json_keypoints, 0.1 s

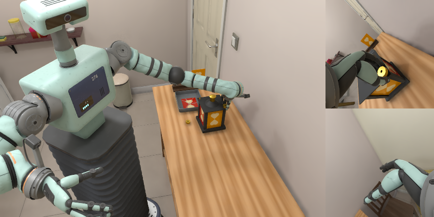R 446 -341 582, 61 74 -27, 77 -63 0, 81, tips 13 -10 103, 18 89 104, 3 90 105. L 466 530 176, 0 0 -100, 60 -80 0, 34, tips 13 -16 105, 20 -63 106, 6 -62 105. Base. Camera 709 -501 1008, -41 65 -63, 87 49 -6
{"right": {"points": [373.0, -429.9, 613.4, 407.6, -308.7, 581.3, 485.4, -372.4, 581.8], "thumb": [12.6, -10.3, 103.3], "index": [17.8, 89.0, 104.3], "middle": [3.4, 89.6, 105.3]}, "left": {"points": [465.3, 529.1, 296.0, 481.9, 508.1, 175.9, 449.7, 551.0, 176.0], "thumb": [13.3, -16.4, 104.5], "index": [20.1, -62.7, 105.6], "middle": [5.6, -62.4, 105.1]}, "base": [0.0, 0.0, 0.000]}

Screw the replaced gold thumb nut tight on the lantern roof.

{"right": {"points": [373.5, -430.3, 613.2, 408.1, -309.0, 581.1, 485.9, -372.8, 581.7]}, "left": {"points": [465.6, 529.1, 295.9, 480.8, 509.7, 175.9, 451.2, 549.2, 175.9], "thumb": [12.3, -19.4, 104.5], "index": [20.1, -58.7, 105.6], "middle": [5.6, -59.4, 105.1]}, "base": [0.1, -0.1, 0.000]}
